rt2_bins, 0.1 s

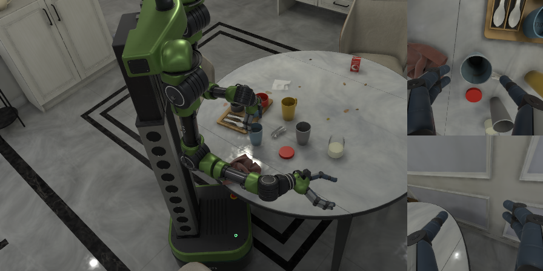R 554 -395 989, 92 -28 -26, -29 -96 0, 100, tips 0 -59 145, 12 58 146, -12 58 146. L 305 101 895, 0 0 -100, 58 82 0, 90, tips 0 54 145, 12 -53 147, -12 -53 147. Base. Camera 277 -1228 2188, -12 70 -71, 99 2 -15

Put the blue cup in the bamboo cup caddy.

0 128 128 128 128 128 128 53 128 128 128 128 128 128 128 128 128 128 128 124 128 128 128 72 128 128 128 128 128 128 128 128 128 128 128 128
